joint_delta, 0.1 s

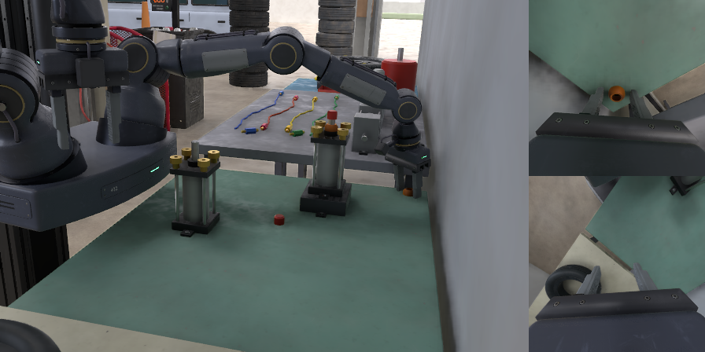R joints -38 -8 -39 120 -27 69 45, 311 -289 275, 0 0 -100, 57 82 0, 60. L joints 13 78 -30 30 3 58 35, 680 436 14, 12 16 -98, -80 60 0, 48. Torso joints 538. Base. Camera 814 -864 473, -36 88 -33, 92 38 3

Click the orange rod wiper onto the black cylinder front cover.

L500500500498500503500460 B500500500
